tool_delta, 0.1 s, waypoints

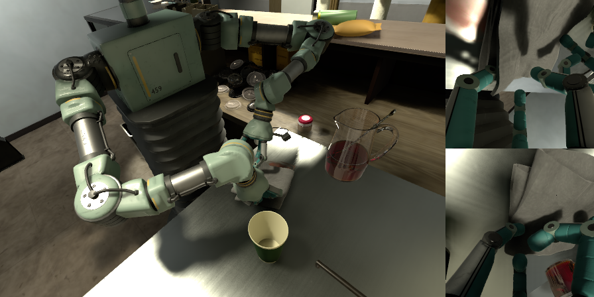R 22 583 395, 21 95 22, 65 -30 69, 10, tips 0 0 147, 17 10 109, -17 10 108. L 7 557 511, -34 81 -48, 47 -29 -83, 35, tips 0 26 147, 22 -13 147, -22 -12 147. Camera 1519, -10 68 73, 99 15 0

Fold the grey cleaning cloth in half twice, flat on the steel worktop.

R500499501500500500501t500497502i500500500m500500500 L506497500500500499484t500492500i492505500m508505500
